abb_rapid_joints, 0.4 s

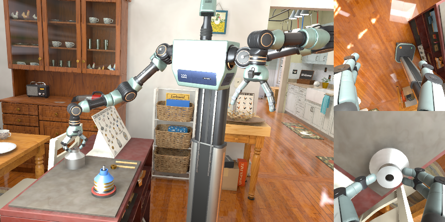R joints 23 34 49 32 -77 -11, 479 -548 107, 1 0 -100, 98 -19 1, 51, tips 0 -35 133, 12 33 132, -12 33 132. L joints 6 106 130 -74 85 -52, 359 374 500, 0 0 -100, 0 -100 0, 126, tips 0 75 145, 12 -74 147, -12 -74 147. Torso joints 938. Base. Camera 1339 659 667, -81 -55 -21, -57 82 5
T_ROB_R: MoveAbsJ [22.7,34.2,48.8,32.3,-76.9,-11.4], vmax, fine, tool0;
T_ROB_R: g_MoveTo 51.0;
T_ROB_R: Set_thumb [0.0,-35.1,132.8];
T_ROB_R: Set_index [11.5,32.8,132.3];
T_ROB_R: Set_middle [-11.5,33.1,132.5];
T_ROB_L: MoveAbsJ [5.8,105.7,129.9,-74.2,84.5,-51.7], vmax, fine, tool0;
T_ROB_L: g_MoveTo 126.1;
T_ROB_L: Set_thumb [0.0,75.1,145.4];
T_ROB_L: Set_index [11.5,-74.1,146.5];
T_ROB_L: Set_middle [-11.5,-74.1,146.5];
Set_torso [938.4];
Set_base [0.0,0.0,0.0];

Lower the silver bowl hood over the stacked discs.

T_ROB_R: MoveAbsJ [23.3,33.7,46.9,31.8,-75.5,-12.0], vmax, fine, tool0;
T_ROB_R: g_MoveTo 41.0;
T_ROB_R: Set_thumb [0.0,-30.6,129.1];
T_ROB_R: Set_index [11.5,24.5,130.1];
T_ROB_R: Set_middle [-11.5,28.6,131.1];
T_ROB_L: MoveAbsJ [5.9,105.5,129.9,-74.2,84.7,-51.6], vmax, fine, tool0;
